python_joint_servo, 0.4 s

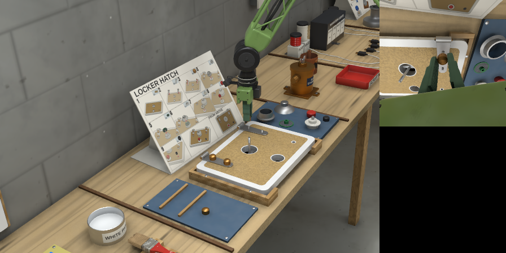R joints 15 35 115 0 30 -167, 742 -188 83, 0 0 -100, -46 -89 0, 21. Torso joints 644. Base. Camera 1112 1419 979, -9 -87 -48, -99 14 -7
arm.servo_j([0.268, 0.617, 2.002, -0.009, 0.521, -2.921])
arm.gripper.move(0.021)
torso.move(0.644)
base.move(0.000, 0.000, 0.000)

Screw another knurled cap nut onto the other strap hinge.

arm.servo_j([0.268, 0.636, 2.010, -0.013, 0.493, -2.917])
arm.gripper.move(0.016)
